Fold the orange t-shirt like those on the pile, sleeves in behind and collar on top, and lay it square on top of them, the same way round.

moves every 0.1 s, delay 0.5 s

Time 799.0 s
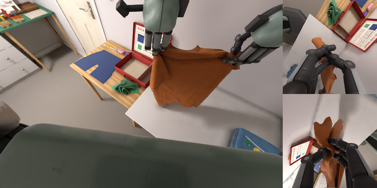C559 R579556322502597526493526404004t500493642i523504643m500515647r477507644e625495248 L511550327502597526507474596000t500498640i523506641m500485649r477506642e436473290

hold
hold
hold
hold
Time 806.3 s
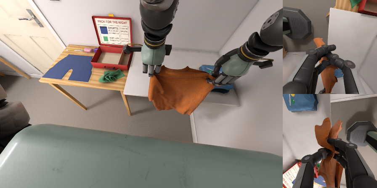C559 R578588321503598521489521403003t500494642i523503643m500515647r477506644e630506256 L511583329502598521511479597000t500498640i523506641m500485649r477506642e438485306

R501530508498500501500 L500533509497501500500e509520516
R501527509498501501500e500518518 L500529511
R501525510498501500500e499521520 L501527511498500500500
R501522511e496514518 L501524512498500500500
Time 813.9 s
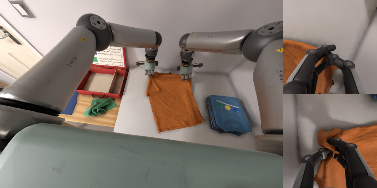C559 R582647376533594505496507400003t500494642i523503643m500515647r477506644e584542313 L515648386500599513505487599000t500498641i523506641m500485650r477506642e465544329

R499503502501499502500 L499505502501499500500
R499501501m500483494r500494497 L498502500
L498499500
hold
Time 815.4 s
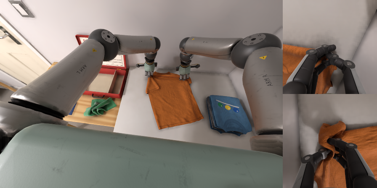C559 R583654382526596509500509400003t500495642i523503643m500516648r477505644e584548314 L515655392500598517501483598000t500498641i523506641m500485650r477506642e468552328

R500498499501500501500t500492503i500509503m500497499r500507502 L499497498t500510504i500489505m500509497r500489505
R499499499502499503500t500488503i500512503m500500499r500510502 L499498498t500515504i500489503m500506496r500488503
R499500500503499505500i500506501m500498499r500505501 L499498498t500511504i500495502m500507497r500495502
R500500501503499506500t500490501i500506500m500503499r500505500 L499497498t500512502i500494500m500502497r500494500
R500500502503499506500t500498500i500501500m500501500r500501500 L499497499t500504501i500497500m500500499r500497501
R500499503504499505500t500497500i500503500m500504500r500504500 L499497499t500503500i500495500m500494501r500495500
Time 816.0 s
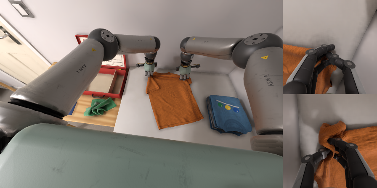C559 R583654382525596509500509400008t500490643i523510646m500515647r477510646e585547313 L515654392500598517501483598000t500503642i523497645m500487649r477497645e468551328

R499499504504499505500t500496499i500506500m500507500r500506500 L499496498t500504499i500493500m500491501r500493500
R500499505505500504500t500492500i500509500m500510500r500509500 L499495498t500507499i500490500m500489501r500490500
R500499507506500503500t500490500i500511500m500511500r500511500 L499493498t500510499i500488500m500488500r500488500
R499498509506499503500 L499492498t500510500i500489500m500489500r500489500
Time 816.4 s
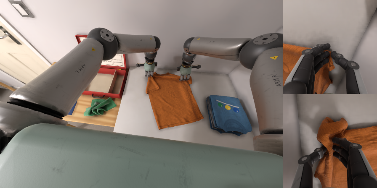C559 R583654383518598513500513401017t500481645i523516647m500515646r477516647e591547311 L515653392500598517501483598004t500514646i523491647m500492645r477491646e467551329

R499497509506499503500 L498491498t500508500
R499497506506499503500 L498490499
R500496504505499503500m500501500 L498489499
R501493501502500503500 L498488497499501500500
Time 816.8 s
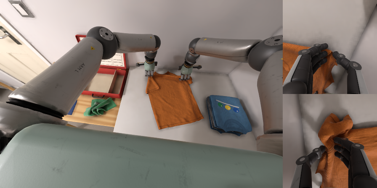C559 R583654386511597520500520402029t500476645i523523647m500523646r477522647e596547309 L515652392500598517501483598018t500519645i523483647m500483646r477483646e467549329

R500489498499501503500 L498488495498501500500
R500484497497501502500 L496486493498501500500
R501481496496501502500 L495485490498501500500
R501479494496501502500 L495485489497501500500
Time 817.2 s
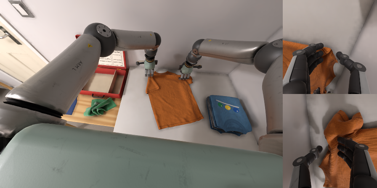C559 R583653390507596528500528404041t500470645i523529647m500529646r477529647e601547306 L515648392500598517501483598036t500528645i523474647m500474646r477474646e466547329

R502478493496502502500 L495485488497502500500
R503480492496502502500 L496487488497502500500
R503483492496501501500 L496488489498501500500
R502485491495501501500 L496489489498501500500
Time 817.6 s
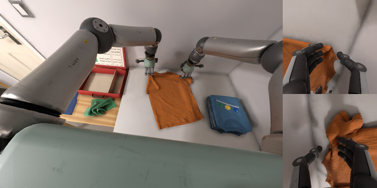C559 R583647389503597525498526403042t500470645i523529647m500529646r477529647e602544305 L514642389500599514503486599037t500528645i523474647m500474646r477474646e463542329

R501486491495501500500 L496489490497501500500i500499500r500499500
R501486489495501500500 L496489489497501501500
R501487487495501500500 L496490489497502501500
R502487486495501500500 L496490489497502500500
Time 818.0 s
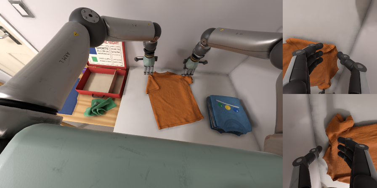C559 R585640387501598521495521402042t500470645i523529647m500529646r477529647e603539304 L513637385501599511505489599037t500528645i523474647m500474646r477474646e459538330

R502488485495502500500 L496490489498501500500t500501500m500499500
R501490483494502501500 L496491488498501500500
R500490483495501501500 L497492488497501500500
R501491484496501500500 L497493490497501500500
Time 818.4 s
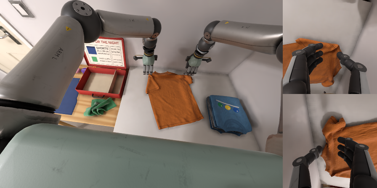C559 R586634382500599513494513401042t500470645i523529647m500529646r477529647e603536304 L511633381500600507507493600037t500528645i523473647m500474646r477473646e457534330

R501493486496501500500 L497495492
R500495490 L498496493499501500500
R500497493498500500500 L498497495
R499498495
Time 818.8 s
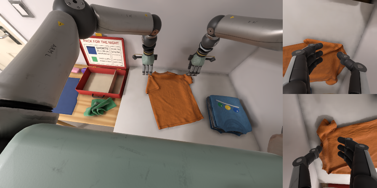C559 R587630376500600505491505401042t500470645i523529647m500529646r477529647e605533302 L510629376500600503509497600038t500529645i523473647m500473646r477473646e454531330

hold
R499499499
hold
R499499498
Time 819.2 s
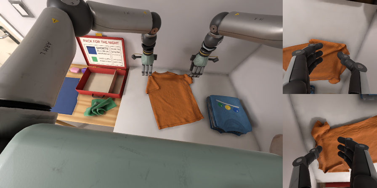C559 R588627371499600501491501400042t500470645i523529647m500529646r477529647e606531301 L510627373500600501510499600038t500529645i523473647m500473646r477473646e453530330

R500499496500502500500 L500499499
R501499493500504500500 L501499499
R502499489500506499500 L502499499t500499500
R503499486500508499500 L503499500501500500500t500498500i500501500m500501500r500501500
R503499482500510500500 L504499500502500500500t500497500
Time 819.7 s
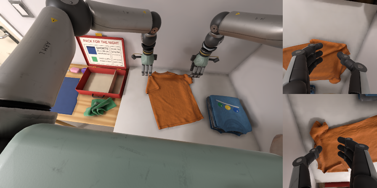C559 R588627370499600500491500400042t500470645i523529647m500529646r477529647e606531301 L509627373500600500510500600038t500529645i523473647m500473646r477473646e453530330

R503499478500512500500 L505500500502500499500t500494499i500503500m500503500r500503500
R504498477500513500500 L506500501502500499500t500499500i500502500m500502500r500502500
R504498477500513500500 L506499502t500497500
R503499477500513499500 L506499501502500500500t500500501i500501500
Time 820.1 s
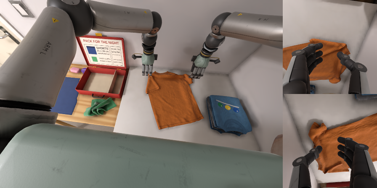C559 R589627366500600500482500402042t500470645i523529647m500529646r477529647e610531298 L511627374500600501510499600038t500529645i523473647m500473646r477473646e454530330

R502499477500514499500 L506499501t500499500
R502499477500513500500e511498488 L506499501502500500500t500495499i500503500m500503500r500503500
R502499477500513500500e509494488 L506499502t500498500m500502500
R501499476500513500500e509497488 L507500501502500499500t500498500i500501500m500501500r500501500
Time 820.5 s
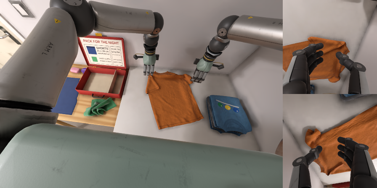C559 R591627358499600500466500406042t500470645i523529647m500529646r477529647e618532291 L513627375500600503510497599032t500525645i523475647m500475646r477475646e456531329

R501499476499513500500 L508500501502500499500t500495499i500502500m500502500r500502500
R501499476499514500500 L508499502502500500500t500499500r500502500
R500500477500513500500 L507499502502500500500t500498500m500501500r500501500
R500501476500513499500 L508500502503500499500t500495498i500504499m500503499r500503499
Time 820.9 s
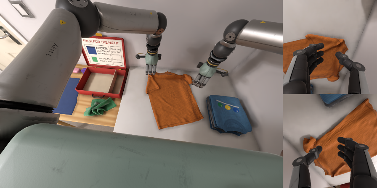C559 R592628349500600500447500415042t500470645i523529647m500529646r477529647e624531284 L516628376500600506510494599029t500523645i523477647m500476646r477476646e459531329

R500501475500513499500 L508500502t500500501i500503500m500502500r500502500
R499502475500513500500 L508500502502500500500t500499500i500501500m500500501r500501500
R499504475500513500500 L509501502503500500500t500497499i500501500m500501500r500502500
R499506475500513500500 L510501502503500499500t500500501i500501500m500502500r500501500
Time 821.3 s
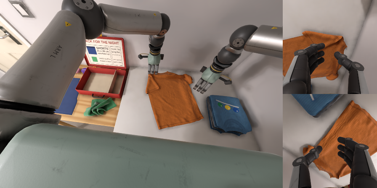C559 R593628339500600500431500428042t500470645i523529647m500529646r477529647e630532277 L521628377501600508510492599025t500521644i523479646m500478646r477479646e463532328

R498507474499513500500 L509501502503500499500t500499500i500501500m500501500r500500501
R498507475499513500500 L509501502503500500500t500495498i500503499m500503499r500502499
R497507475500513500500e506503487 L510502502502500500500t500499500i500502500m500502500r500502500
R497508474500513499500 L511502502502500500500i500499500m500500501r500501500
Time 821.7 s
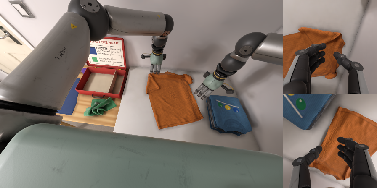C559 R593629328500600500418500443042t500470645i523529647m500529646r477529647e635535270 L525628379501599512510488599022t500519644i523481646m500479647r477480646e467533328

R497508474500513500500 L510501503503500500500t500497500i500501500m500501500r500502500
R497507477500512500500 L509501503t500501501i500500501r500500501
R497506481500509500500 L507501501502500499500t500500501i500502501m500504500r500503501
R497504487500506500500 L505501500t500496499i500502500m500503500r500503500
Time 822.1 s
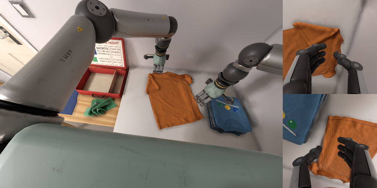C559 R593632318500600500408500461042t500470645i523529647m500529646r477529647e638537263 L529629380502599516510484598017t500517644i523483646m500481646r477481646e471535326

R498502491500504500500 L502500501t500500501i500501500m500500501r500501500
R498501495 Lt500499500i500501500m500501500r500501500
R499500498500501500500 Lt500502501
hold
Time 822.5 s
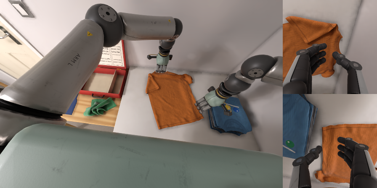C559 R592636308500600500402500479042t500470645i523529647m500529646r477529647e640540258 L534629382502598519510481598016t500516644i523483646m500482646r477483647e476536325

hold
hold
hold
hold
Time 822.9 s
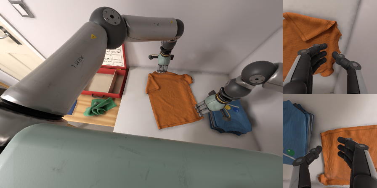C559 R592637304500600500401500484042t500470645i523529647m500529646r477529647e641541256 L536630383502598520510480597013t500515645i523484647m500484647r477485647e477537325

R498499500
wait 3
L498499499
R497499500 L495499499501499500500 B500499498
R495499502500499499500 L492499500 B500499496
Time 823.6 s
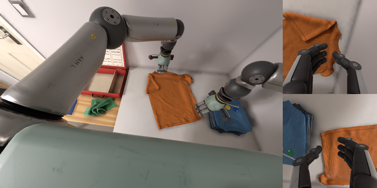C559 R592637305500600500401500484042t500470645i523529647m500529646r477529647e641541257 L536630383502598520510480597014t500516645i523485647m500484647r477485647e477537325

R493499504 L489499500500498500500 B500498493
R491499505500498500500 L486499501 B501497491
R489499505500497500500 L483499501500498500500 B501496489
R488499506500497500500 L481499501500497500500 B501496488
R486499508500497500500 L477499501500497500500 B501495486
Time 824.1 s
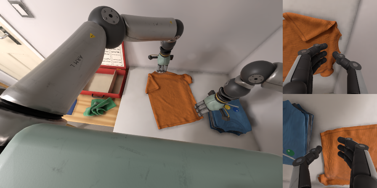C559 R590637306501600500401500483042t500470645i523529647m500529646r477529647e640540258 L534630383502598521509479597014t500516645i523485647m500485647r477485647e475536325

R483499509500497500500 L474498501500497500500 B501494484
R482499509500497500500 L473499502500496500500 B501494483
R481499509500496500500 L472499501500496500500 B501494481
R479499510500496500500e487494523 L469498501500496500500 B501493479
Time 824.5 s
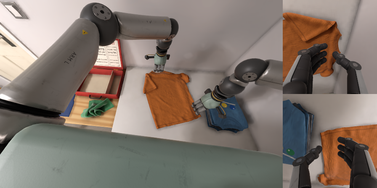C559 R586637308500600500402500480042t500470645i523529647m500529646r477529647e638539264 L527630384501598520506480598014t500516645i523485647m500485647r477485647e469535327

R478499511501496500500 L467498501500496500500 B502493479
R478499511501496500500 L466499500500496500500 B502492478
R477499510500495500500 L465500499500495500500 B501492477
R476499510500495500500 L465499498500495500500 B501492477
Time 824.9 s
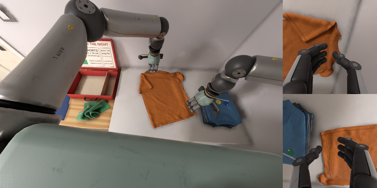C559 R578637313500600499403500474042t500470645i523529647m500529646r477529647e633538274 L515630385500598520500480598014t500516645i523485647m500485647r477485647e457534329

R476499509500495500500 L464498498500496500500 B502492477
R475499509500495500500 L463499498500495500500 B502492477
R475499510500496500500 L464500497500495500500 B501493477
R475499509500496500500e479497520 L466499496500495500500e475496496 B501493477
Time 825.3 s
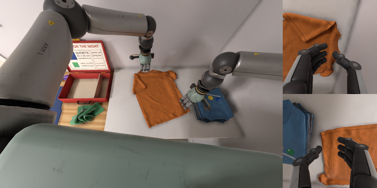C559 R570637317500600500405500468042t500470645i523529647m500529646r477529647e627537282 L502630385499598520494480598014t500516645i523485647m500485647r477485647e445532331

R475499507501495500500e480497518 L466498495500496500500 B502492477
R477499506501495500500e481499516 L468498495500496500500 B502492478
R479500506500496500500e481500515 L470500496500496500500 B501493479
R480499506500497500500 L472500496500496500500 B501494481
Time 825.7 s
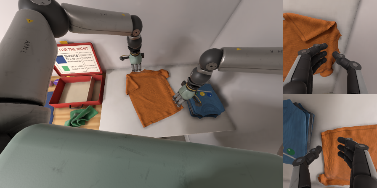C559 R559637322500600499408500462042t500470645i523529647m500529646r477529647e619537292 L486630384497598520487480597014t500516645i523485647m500485647r477485647e431531330

R480498505500496500500 L473499494500496500500 B501494482
R481499504500496500500 L474499494500496500500 B501494483
R484500503500497500500 L478499495500497500500 B501495485
R487499503500498500500 L481499496500498500500 B501496487
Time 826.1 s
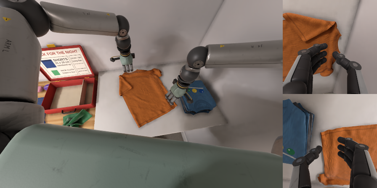C559 R549637325501600500411500455042t500470645i523529647m500529646r477529647e610535299 L472630383496598520480480596014t500516645i523485647m500485647r477485647e420530328

R488499503500498500500 L484499496500498501500 B501496489
R490499501501498500500 L486499496500498501500 B501496490
R492499500 L490499496 B500497492
R495499500500499501500 L494499497500499500500 B500499495
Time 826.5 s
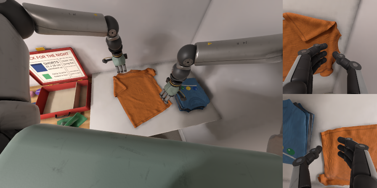C559 R541637327501600499413500451042t500470645i523529647m500529646r477529647e604536304 L461630381495598520475480595014t500516645i523485647m500485647r477485647e411530325

L496499498 B500499497
R499500499 L498499499
hold
hold
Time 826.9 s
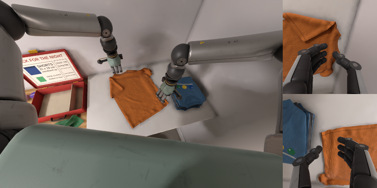C559 R536637328501600500414500448042t500470645i523529647m500529646r477529647e599536306 L455630379494598520473480594014t500516645i523485647m500485647r477485647e406530323

R500499499
hold
hold
R501500499 L503500502
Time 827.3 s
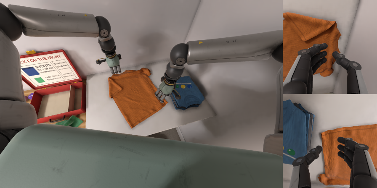C559 R536637329500600500415500448042t500470645i523529647m500529646r477529647e600536306 L454630380494598519472480594014t500516645i523485647m500485647r477485647e406530322

R501502500r500499500 L506501506
R502504501500501500500 L509503510501501500500
R502505501t500501500i500499500m500499500 L511505513
R503506502500502500500 L514507516502502501500
R503507503r500499500 L517509519502502501500i500501500m500501500r500501500
R503508503501502500500i500499500m500499500 L518511521502502500500
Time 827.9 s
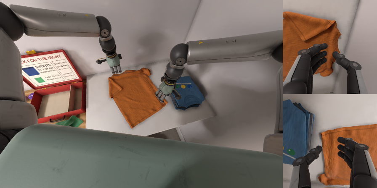C559 R536638329500600500415500448042t500470645i523529647m500529646r477529647e600536307 L456630381494598520472480594014t500516645i523485647m500485647r477485647e408530324

R502508502t500501500i500499500m500499500r500499500 L517513520502502500500t500499500m500502500
R502508502500502501500r500499500 L516515519i500501500m500501500
R502508502499502501500t500501500i500499500m500499500r500499500 L515516518502502500500
R502507502499502501500 L513514515
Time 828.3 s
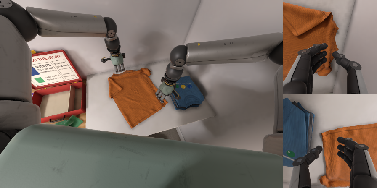C559 R537641331500600500413500450040t500470645i523528647m500528646r477528647e600538307 L462634390494597522475477594013t500516645i523485647m500485647r477485647e416533327

R501505501 L511512511501501500500i500501500m500501500r500501500
R501504500 L507509507501501500500
R500502500 L504506504501501500500
R500500500500501500500 L502503502
